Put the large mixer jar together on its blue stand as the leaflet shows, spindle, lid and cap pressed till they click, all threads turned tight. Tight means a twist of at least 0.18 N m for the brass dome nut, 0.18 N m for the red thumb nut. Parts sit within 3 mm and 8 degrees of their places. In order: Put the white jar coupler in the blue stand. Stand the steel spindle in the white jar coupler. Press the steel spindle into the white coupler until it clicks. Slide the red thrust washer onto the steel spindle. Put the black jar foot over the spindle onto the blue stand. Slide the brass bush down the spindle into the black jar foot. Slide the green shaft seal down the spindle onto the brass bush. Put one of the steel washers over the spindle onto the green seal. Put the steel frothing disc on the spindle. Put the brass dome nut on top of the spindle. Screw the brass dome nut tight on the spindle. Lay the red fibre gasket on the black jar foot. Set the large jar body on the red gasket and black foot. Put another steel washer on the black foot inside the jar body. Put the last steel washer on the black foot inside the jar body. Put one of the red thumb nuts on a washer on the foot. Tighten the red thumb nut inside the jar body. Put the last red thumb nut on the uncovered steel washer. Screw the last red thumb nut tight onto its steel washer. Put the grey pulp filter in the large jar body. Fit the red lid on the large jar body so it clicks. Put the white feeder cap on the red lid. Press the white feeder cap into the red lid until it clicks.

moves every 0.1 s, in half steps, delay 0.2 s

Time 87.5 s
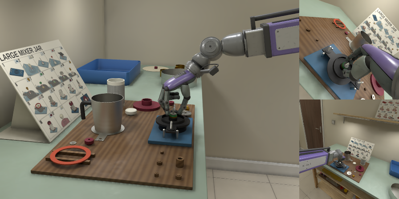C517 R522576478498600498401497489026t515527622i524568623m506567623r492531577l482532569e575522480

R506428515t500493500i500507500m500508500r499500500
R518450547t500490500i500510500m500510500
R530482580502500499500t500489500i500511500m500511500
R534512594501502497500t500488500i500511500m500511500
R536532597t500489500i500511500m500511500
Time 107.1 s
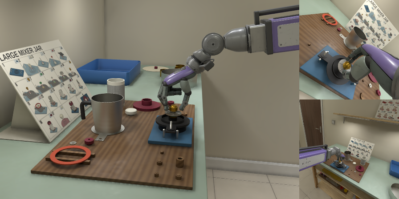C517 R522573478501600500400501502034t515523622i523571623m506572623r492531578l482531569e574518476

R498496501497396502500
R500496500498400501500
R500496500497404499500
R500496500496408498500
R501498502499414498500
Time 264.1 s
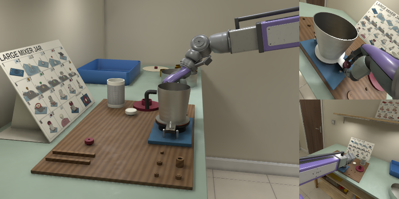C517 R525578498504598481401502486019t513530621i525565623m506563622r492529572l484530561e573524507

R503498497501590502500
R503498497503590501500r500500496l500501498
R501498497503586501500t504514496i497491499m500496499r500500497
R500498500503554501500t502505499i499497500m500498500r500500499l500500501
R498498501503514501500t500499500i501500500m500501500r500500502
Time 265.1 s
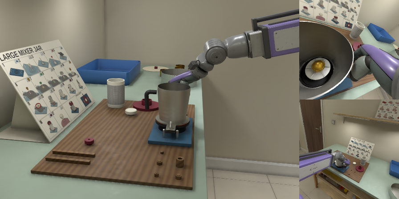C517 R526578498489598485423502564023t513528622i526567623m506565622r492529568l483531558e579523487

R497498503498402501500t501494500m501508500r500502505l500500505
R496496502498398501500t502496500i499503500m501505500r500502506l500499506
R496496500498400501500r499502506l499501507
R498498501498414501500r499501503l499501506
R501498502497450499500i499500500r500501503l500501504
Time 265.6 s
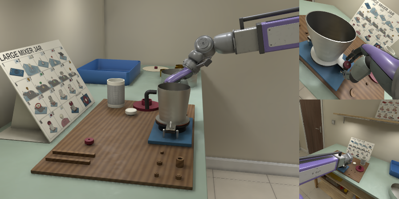C517 R525578498505598482402502482035t514523622i525573623m506573622r492530573l483531563e573524508

hold
Rr500500501l500501502
R502500499l500501502
hold
hold
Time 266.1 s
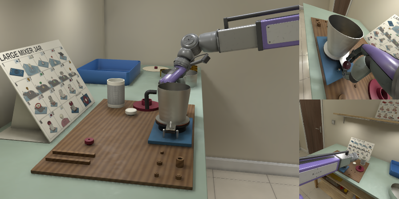C517 R525578498511598485416501445035t515522622i523573623m507573622r492531578l482532569e564524516

R502498499t500502500i500499500m500499500
R504496498500502500500t500505500i500495500m500496500
Rt500508500i500492500m500492500
Rt500504500i500496500m500491500
Rt500503500i500498500m500497500
Ri500499500m500501500
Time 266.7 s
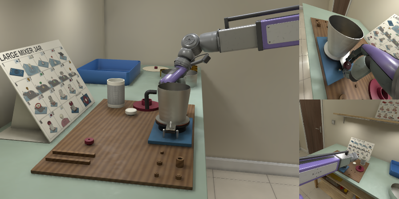C517 R525578498511598485416501446025t515528622i524567623m507568622r491531578l482532570e564524515

Rt501509498i500495499m499498499r500499497l500500499
R501500502500506500500t502515495i499492498m499494497r500499496l501499496
R503500501500540500500t501511496i499494498m500495498r500499496
R504500500500576500500t501511497i499493499m500495499r500499496l502500496
R507500501501596502500i499493499r500499496l502500496
R505500502501600502500t503514495i499491498m500493498r500499496l501500496
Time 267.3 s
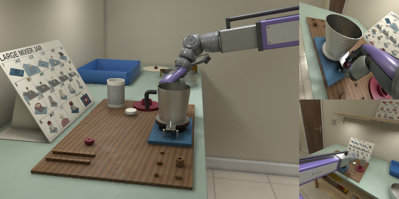C517 R525578498510598483410501457020t515530621i524566623m506565622r491530575l483531566e567524513

R504498500501596502500t503515495i498490498m500492498r500499496l501499496
R504498498503592501500r500499496l500499496
R504500498502588499500r500499496l500500497
R504500498500588500500r500499496
R502500499503582501500t502511496i499493498m500495498
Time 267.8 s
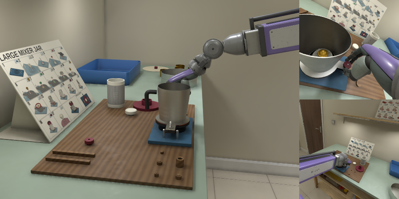C517 R526578498493598482410501543020t514530621i524566623m506565623r492529570l484530560e580523493

R500498500503548501500t501503499i500498499m500499499r500500501l500500501
R499498503502504499500t501500500i500501500m500501500r500501502
R499500503501458497500t501500500m500501500
R499500503499426498500t501500500i500501500m500501500
R500500504500414500500t500499500i500501500m500501500
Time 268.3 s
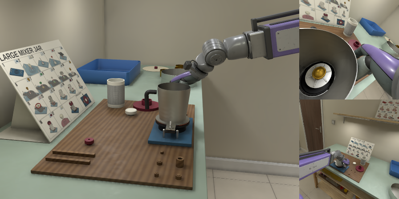C517 R526578498485598488442501581022t514529621i524566623m506566622r492528569l483531559e577523481

R500500504498412501500t499497500i500503500m500503500
R499498503498408501500t499494500i499506500m500506500r500501503l500500502
R496496502499402503500t500495500i499505500m500505500
R496496502498398501500t500504500i500495500m500496500r499502508l499502511
R496498500498400501500t501505500i500495500m500496500
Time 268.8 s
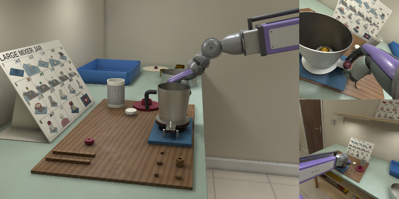C517 R526578498499598482402502517029t515526622i524571623m506570623r492529570l483531559e578523500

R498498501498422501500i500494500m500495500
R501498502497460499500t500504500i500495500m500495500
R502498499497488499500i500498500
Rt500499500i500497499m500501500
Rt501506498i499495499m500498499r500500498
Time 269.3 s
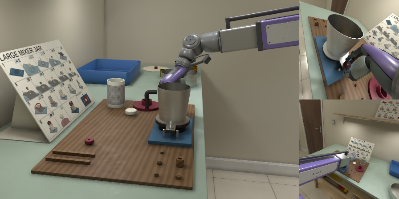C517 R525578498510598485414501448024t515528622i524568623m506567623r491531579l482532569e565524515

Rt502514495i499491498m500495497r501499496l501499497
R503500501500518500500t502515495m500493497l501499496
R503500501500554500500r500499496
R504498500500584500500t502515495i498491498m499493498r500499496l501499496
R507498501500600500500t502517495i498490498r500499496l501499496
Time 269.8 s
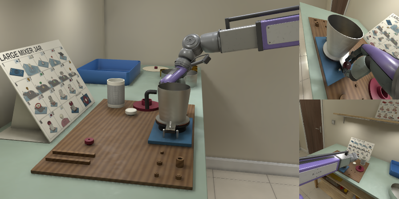C517 R525578498510598484413501451020t515530621i524565623m506565622r492531576l483532567e566524514

R506500499500602500500r500499496
R504500500502594499500r500499496l501500496
R504500498502590499500t503516494m500492497r500499496
R504500498503590501500
R503500497503590501500t503515495i498491498m500493498r500500497l500500498
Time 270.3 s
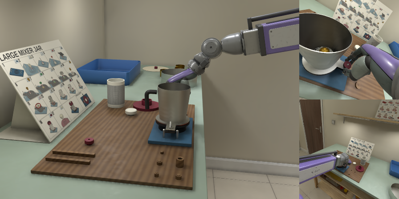C517 R526578498496598481406502534020t514530621i524565623m506565622r492529571l484530561e579523496

R500498500503562501500t501507498i499496499m500497499r500500499l500500499
R499498503503522501500t500499500i500501500m499500500r500500501l500500501
R501500502500476500500m500501500
R501500502499436498500i500501500
R500500504500418500500t500499500i500501500m500501500
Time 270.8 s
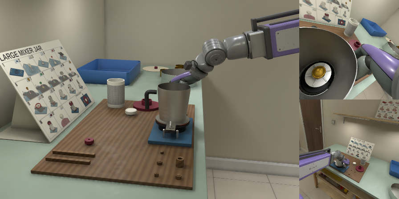C517 R526578498485598488441501581021t514529622i524566623m506565623r492529568l484531558e577523481

R498498505500414500500t500498500i500501500m500502500
R497498503498412501500t500494500i500506500m500506500r500501502l500500502
R496498502498404501500r500501503l499501506
R496496502499400503500t501502500i499495499m501498500r499502508l499502511
R496496500498402501500t501505500l499502509
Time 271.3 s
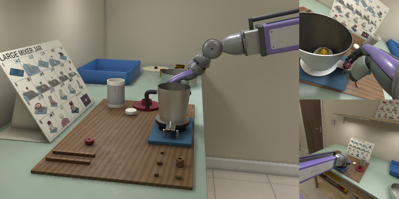C517 R526579498498598482403502523028t514526622i524569623m505569623r492529570l484531560e578523498

R497498499498410501500i500493500
R500498500496444502500t500504500i500498500m500495500
R501498502497480499500t500502500i500500499m500499500
Rt500508498i499496499m500497499r500499497l501500499
Rt501514495i499492497m500494497r501499496l501499496
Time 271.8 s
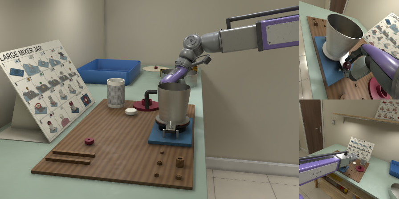C517 R525578498510598485415500448024t515528622i524567623m506567623r491531579l482532570e565524515

Rt501514495
R503498501500506500500t501516495i499490498m499492498r500499496l501499496
R503498501500540500500r500499496l501500496
R504498500500576500500t502515495i498489498m500491497r500499496l501500496
R506498499500592500500t503517495m500491497r500499496l501500496
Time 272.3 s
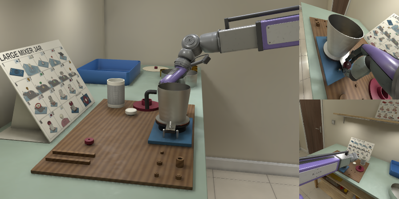C517 R525578498511598484415501448021t515530621i524566623m506566622r492530575l483531566e565524515

R507500501500598500500t503517494r500499496l501500496
R506500499501596502500r500499496l500500496
R504498498503592501500r500499496l500500497
R503498497503588501500t503517494r500500496
R501498497503588501500
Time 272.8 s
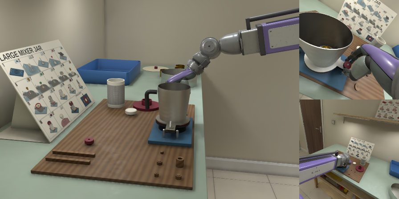C517 R526578498499598480402502518020t514530622i524565623m506565623r492529570l484531560e579523498

R502498499501578502500t503512497i499494499m500494498
R500498500501544502500t501503500i500499500m500499500r500500501
R501498502502500499500t501500500i500501500m500500499
R501500502501454497500t502499500m500500499
R499502503499422498500i500501500m500501500
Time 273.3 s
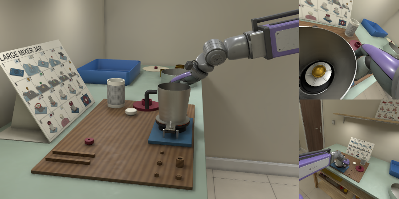C517 R526578498484598488441501581021t512529622i524565623m506566623r492528566l483531557e577523482

R498500505500412500500t501499500i500501500m500501500
R498498505501412502500t500496500i500504500m500504500
R497496503499410503500t500494500i500505500m500506500r500500503l500500506
R496496502498410501500r500500505l499500505
R498496501498438501500t501498500r499503506l499501509
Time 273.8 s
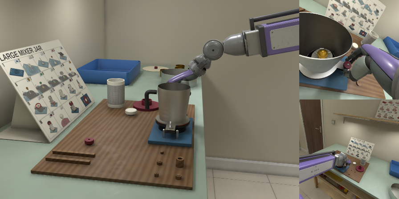C517 R526579498496598482405502530026t514527622i524568623m506568623r492528567l484531557e579523496

R500496500496474502500i500501500r499502505l499501505
R503498501498494501500r500502505l499501504
Rr500501503l500501502
Rr500501502l500500505
Rl500500504
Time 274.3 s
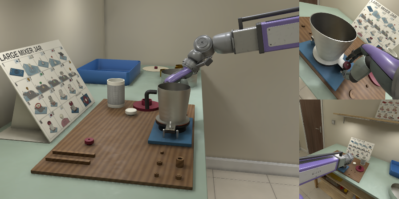C517 R525578498503598481401501485035t515522622i524572623m506573623r491530575l482532566e574524507

Rt500501500i500498500m500499500r500500501
Rt500505500i500494500m500495500
R501500502500502500500i500494500
Rt500505500i500493500m500495500
Rt500504500i500494499m500495500
